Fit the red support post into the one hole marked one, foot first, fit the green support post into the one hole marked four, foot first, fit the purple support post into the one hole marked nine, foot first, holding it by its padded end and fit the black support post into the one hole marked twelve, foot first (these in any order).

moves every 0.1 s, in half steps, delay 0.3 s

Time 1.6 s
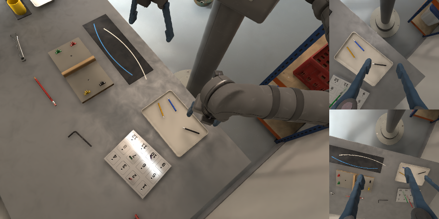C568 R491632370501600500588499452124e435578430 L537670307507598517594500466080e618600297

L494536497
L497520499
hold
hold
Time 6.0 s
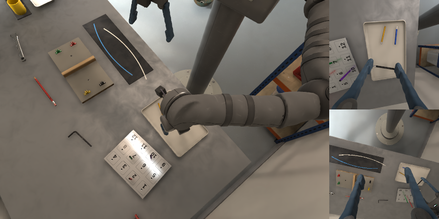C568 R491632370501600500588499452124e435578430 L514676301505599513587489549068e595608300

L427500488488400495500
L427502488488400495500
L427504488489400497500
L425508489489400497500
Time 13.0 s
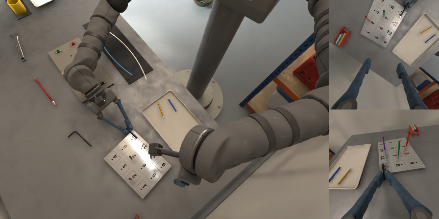C568 R471689300560557445432500426005e455642415 L520654264500600500537500593082e595592299

R502466492496488543500
R505476488494480567500e481456490
R506480485496474584500
R506484485500468594500
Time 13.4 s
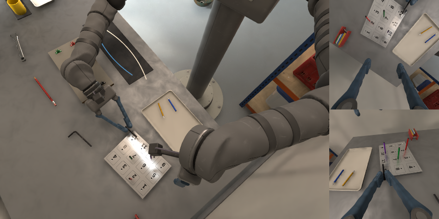C568 R471683300559560445433497426005e453640416 L520654264500600500537500593082e595592299

R503484485505464596500
R503484485509460595500
R503484485516460594500
R504484486522458593500
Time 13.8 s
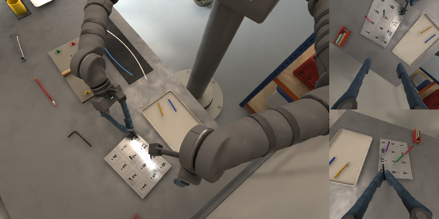C568 R473679298534580450452469418005e450630413 L520654264501600500537500593082e595592299

R504484486527460590500
R506486485532460587500
R504488486537462583500e604412403
R504490486535468572500e608426415
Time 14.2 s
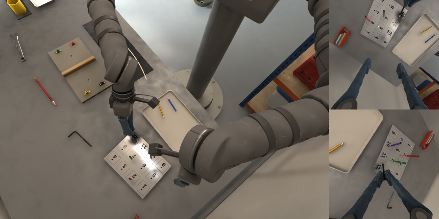C568 R474677295496592460496460408005e453614401 L520654264501600500537500593082e595592299

R501494490531474556500e602442432
R502502495519486535500e570470457
R501510497
R500510500503498505500
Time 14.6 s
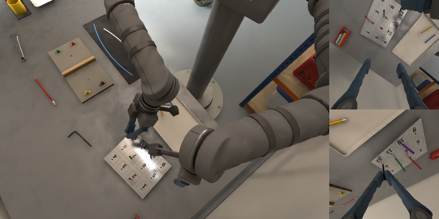C568 R474675293459587473532486406005e469599384 L520654264501600500537500593082e595592299

R500508500
hold
hold
hold
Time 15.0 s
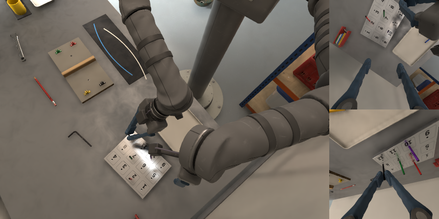C568 R475676292447582477539500408005e477595379 L520654264501600500537500593082e595592299

hold
hold
R504500500
R507500501
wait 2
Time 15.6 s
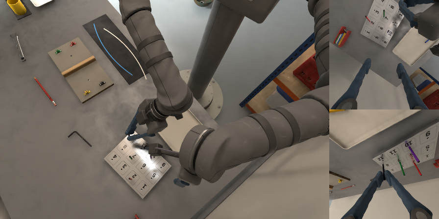C568 R475676292447582477540500408005e478596379 L520654264500600500537500593082e595592299

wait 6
R500502500
R500506500
R500512500
R500518500
R500522500
